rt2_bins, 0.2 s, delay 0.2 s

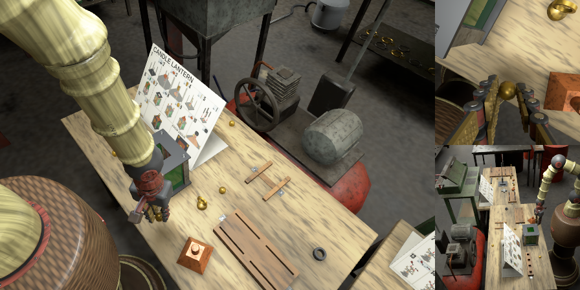R 312 -132 116, 0 0 -100, 39 -92 0, 23. Camera 139 -424 863, 51 34 -79, 61 -79 6

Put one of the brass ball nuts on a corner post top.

0 135 138 156 129 128 193 221
